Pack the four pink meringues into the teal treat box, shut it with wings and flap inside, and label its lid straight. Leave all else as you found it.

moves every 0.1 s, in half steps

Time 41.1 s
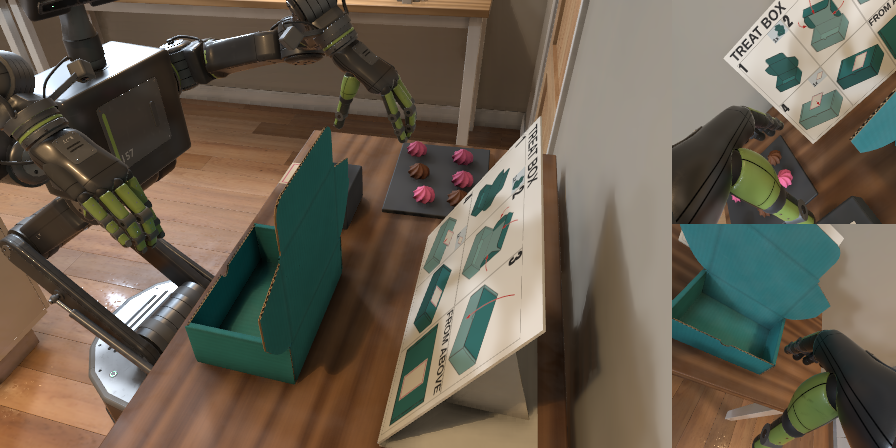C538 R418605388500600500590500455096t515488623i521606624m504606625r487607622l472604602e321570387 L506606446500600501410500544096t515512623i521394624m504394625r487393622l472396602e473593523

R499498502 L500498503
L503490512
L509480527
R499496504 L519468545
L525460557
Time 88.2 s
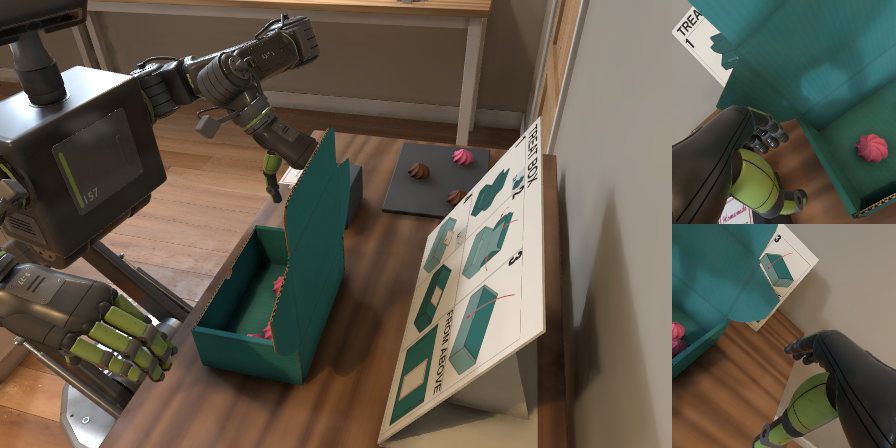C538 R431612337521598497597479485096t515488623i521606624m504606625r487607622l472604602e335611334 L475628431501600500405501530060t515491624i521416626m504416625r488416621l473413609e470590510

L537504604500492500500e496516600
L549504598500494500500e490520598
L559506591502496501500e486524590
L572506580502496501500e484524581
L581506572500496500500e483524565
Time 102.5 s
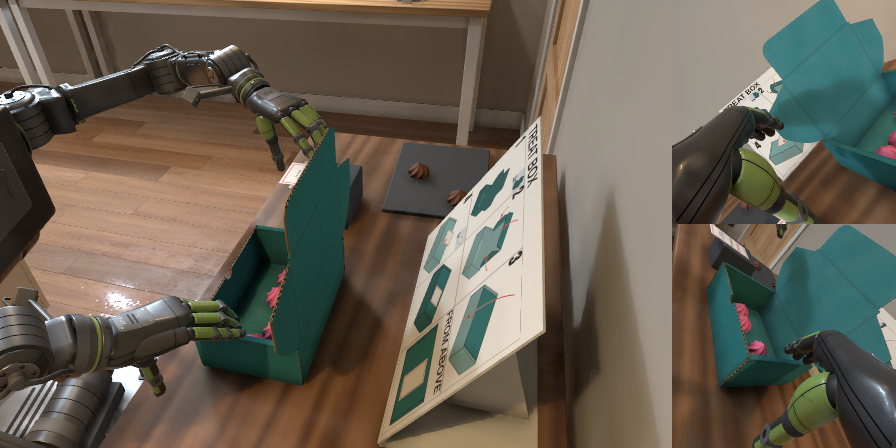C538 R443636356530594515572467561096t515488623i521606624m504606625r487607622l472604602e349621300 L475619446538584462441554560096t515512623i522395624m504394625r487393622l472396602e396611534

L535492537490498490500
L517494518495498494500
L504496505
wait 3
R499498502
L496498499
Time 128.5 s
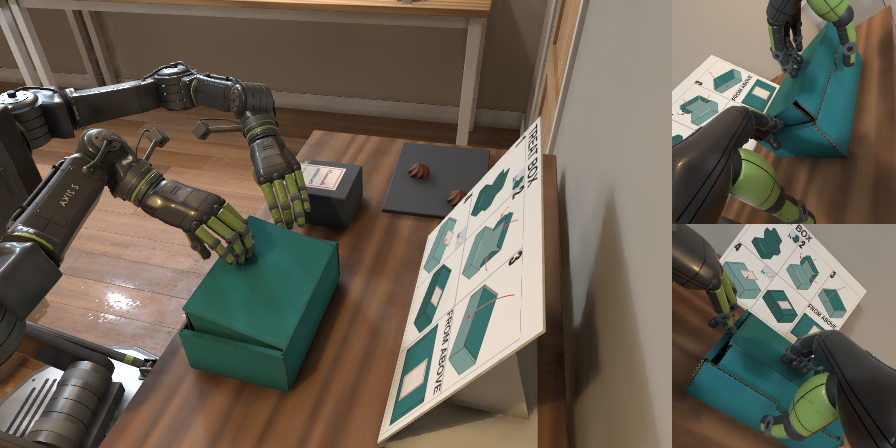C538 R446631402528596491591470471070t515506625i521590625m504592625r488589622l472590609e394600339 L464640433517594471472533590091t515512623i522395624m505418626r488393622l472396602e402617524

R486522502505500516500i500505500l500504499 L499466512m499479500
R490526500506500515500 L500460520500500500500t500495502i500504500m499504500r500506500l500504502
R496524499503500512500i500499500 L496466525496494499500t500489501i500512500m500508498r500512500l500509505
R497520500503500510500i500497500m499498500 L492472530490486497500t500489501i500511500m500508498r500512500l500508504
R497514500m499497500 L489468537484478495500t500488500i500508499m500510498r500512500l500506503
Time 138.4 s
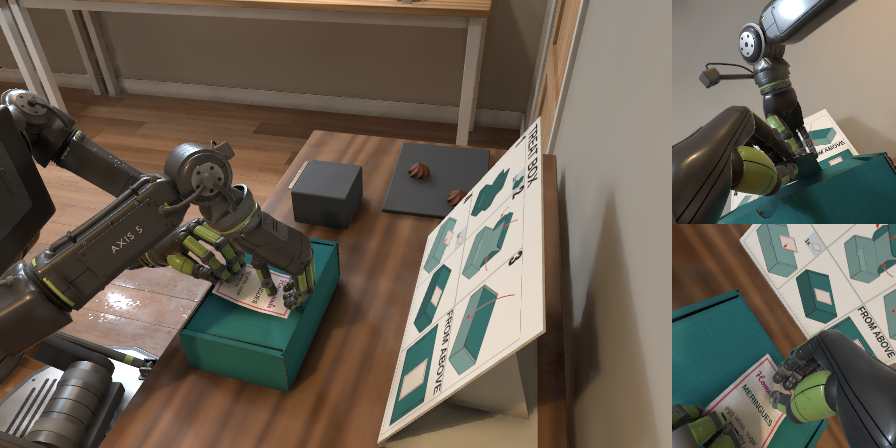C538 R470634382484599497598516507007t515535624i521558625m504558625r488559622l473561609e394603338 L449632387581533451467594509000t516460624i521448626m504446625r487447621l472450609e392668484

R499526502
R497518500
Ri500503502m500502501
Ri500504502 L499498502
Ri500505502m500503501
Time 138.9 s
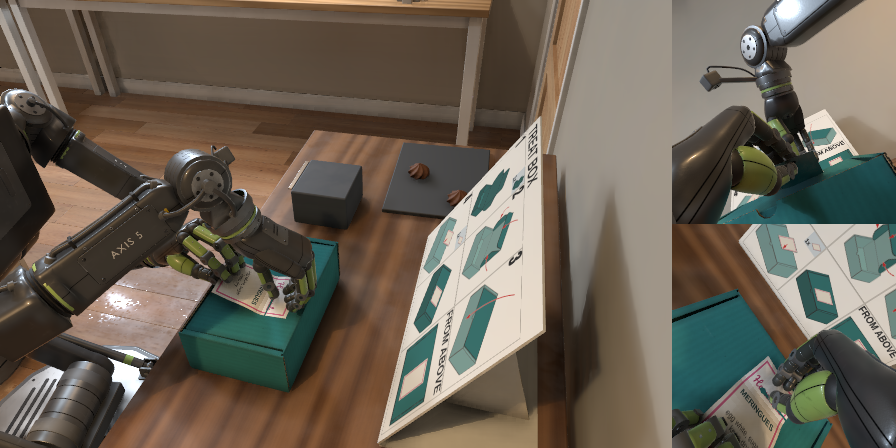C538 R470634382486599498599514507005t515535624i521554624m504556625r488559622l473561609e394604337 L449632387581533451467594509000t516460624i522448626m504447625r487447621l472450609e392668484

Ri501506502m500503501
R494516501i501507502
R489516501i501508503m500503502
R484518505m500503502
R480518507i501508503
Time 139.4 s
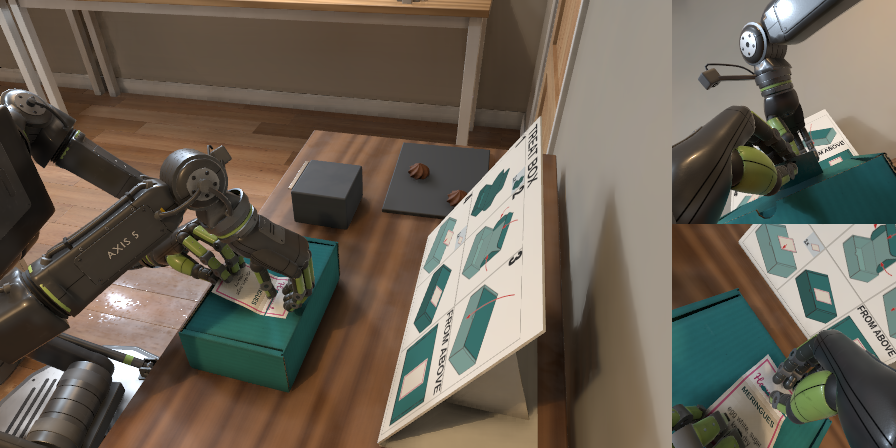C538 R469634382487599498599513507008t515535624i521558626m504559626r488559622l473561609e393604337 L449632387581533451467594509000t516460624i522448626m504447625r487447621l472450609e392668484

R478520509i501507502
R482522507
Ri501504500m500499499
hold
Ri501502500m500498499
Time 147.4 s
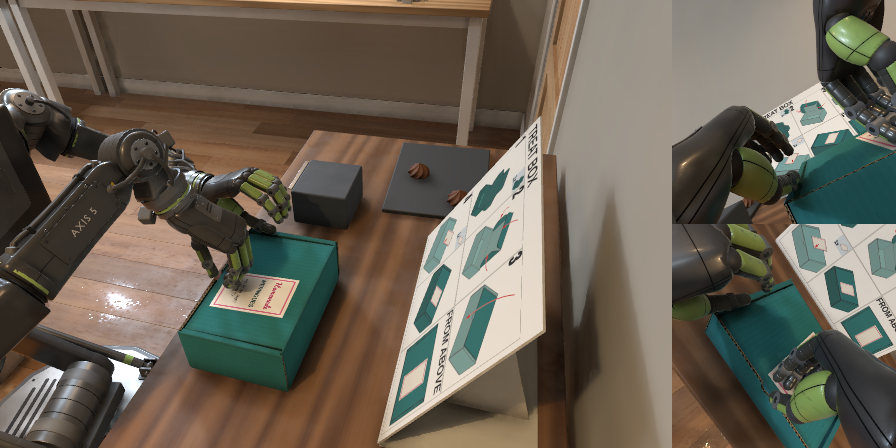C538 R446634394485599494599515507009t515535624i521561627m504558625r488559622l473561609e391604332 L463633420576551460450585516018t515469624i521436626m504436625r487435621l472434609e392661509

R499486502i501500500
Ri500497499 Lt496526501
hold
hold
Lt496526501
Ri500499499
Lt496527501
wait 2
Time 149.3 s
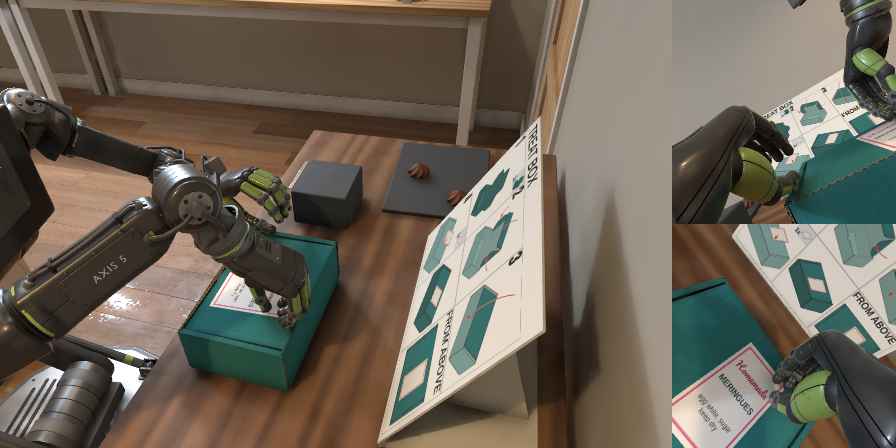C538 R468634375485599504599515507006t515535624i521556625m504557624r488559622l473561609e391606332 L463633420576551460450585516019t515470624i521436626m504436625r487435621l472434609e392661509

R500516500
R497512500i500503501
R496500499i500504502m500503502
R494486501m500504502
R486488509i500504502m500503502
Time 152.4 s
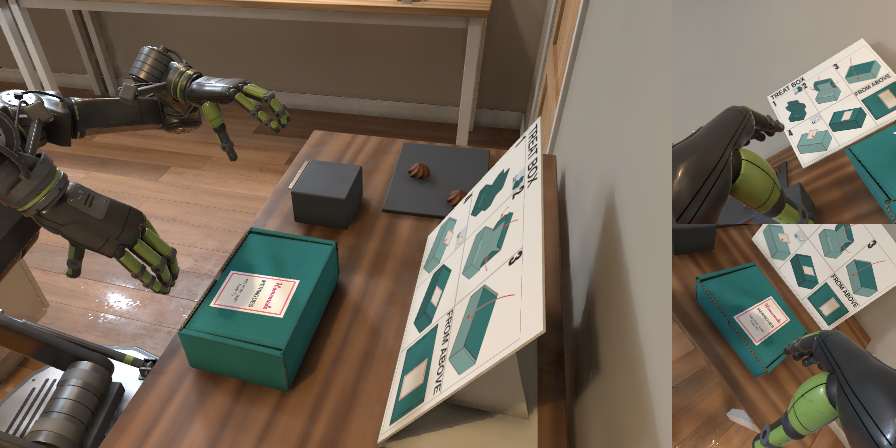C538 R422609368485599504599514507096t515488623i521604625m504606625r487604622l472601604e369598311 L456607446551580468423558525096t515513623i521398625m504394625r487394622l472398604e399630526

R477484485 L491484526e496472515
Re494494498 L497494508500500503500l500499499
hold
hold
L497498500
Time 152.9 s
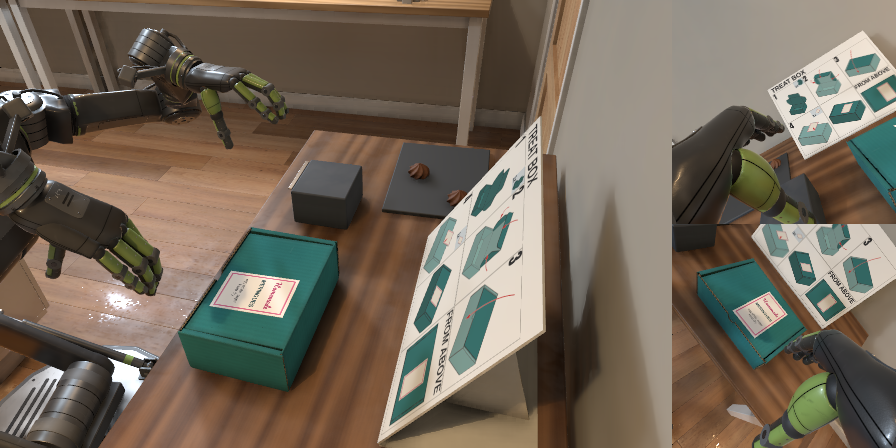C538 R419607366485599503599515507096t515488623i521606624m504606625r487607622l472602603e366597309 L455605449547583470420554525096t515512623i521398626m504394625r487394622l472399604e399627528

hold
hold
R497498500 L494498501
hold
hold
L499498502
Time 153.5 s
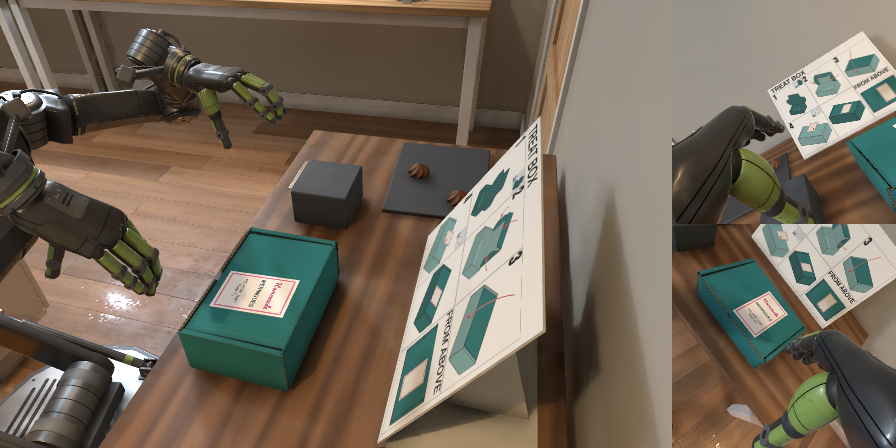C538 R419607366485599503599515507096t515488623i521606624m504606625r487607622l472602603e366597309 L454605449547583470420555525096t515512623i521398626m504394625r487394622l472399604e399627528

hold
hold
hold
hold
hold
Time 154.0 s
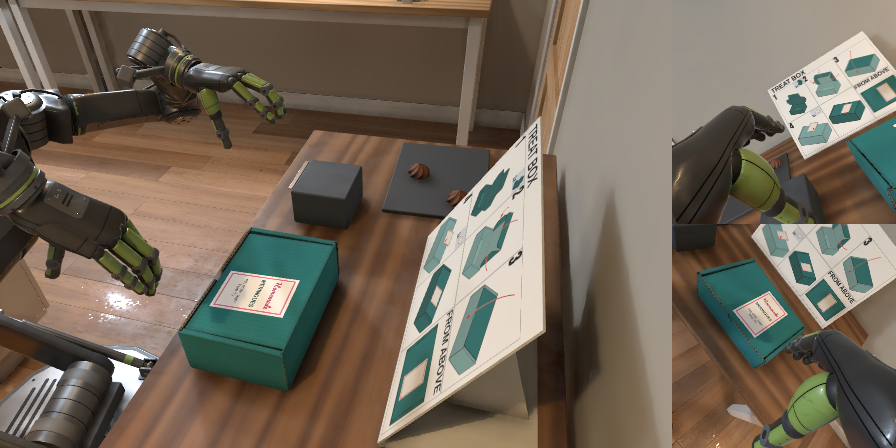C538 R419607366485599503599515507096t515488623i521606624m504606625r487607622l472602603e366597309 L454605449547583470420554525096t515512623i521398626m504394625r487394622l472399604e399627528

hold
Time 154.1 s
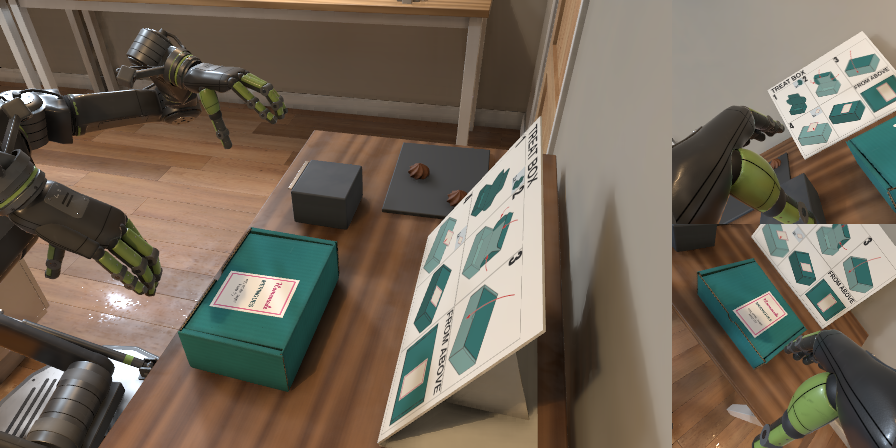C538 R419607366485599503599515507096t515488623i521606624m504606625r487607622l472602603e366597309 L454605449547583470420554525096t515512623i521398626m504394625r487394622l472399604e399627528

hold
hold
hold
hold
hold
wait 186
done
